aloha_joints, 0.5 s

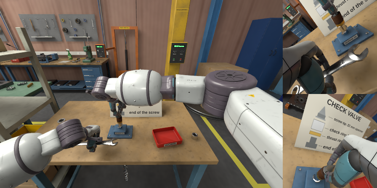R joints 119 2 -98 86 59 -89 102, 745 232 164, -1 1 -100, 96 -27 -1, 5, tips 20 40 152, 25 76 154, 9 54 89. L joints 44 63 -30 132 31 -85 60, 593 327 52, 1 6 -100, -98 -20 -2, 6, tips 25 -39 133, 26 -77 135, 9 -55 79. Torso joints 465. Base. Camera 215 14 593, 88 13 -47, 14 -99 0
[0.776, 1.102, -0.521, 2.304, 0.541, -1.481, 1.048, 0.05, 0.025, -0.039, 0.133, 0.026, -0.077, 0.135, 0.009, -0.055, 0.079, 2.078, 0.029, -1.710, 1.495, 1.031, -1.556, 1.781, 0.04, 0.020, 0.040, 0.152, 0.025, 0.076, 0.154, 0.009, 0.054, 0.089, 0.465, 0.000, 0.000, 0.000]

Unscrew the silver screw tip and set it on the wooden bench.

[0.773, 1.104, -0.520, 2.304, 0.542, -1.478, 1.049, 0.00, 0.026, -0.049, 0.129, 0.028, -0.067, 0.130, 0.009, -0.055, 0.079, 2.079, 0.175, -1.715, 1.590, 1.062, -1.120, 1.166, 0.00, 0.028, 0.068, 0.142, 0.028, 0.050, 0.143, 0.009, 0.054, 0.081, 0.466, 0.000, 0.000, 0.000]
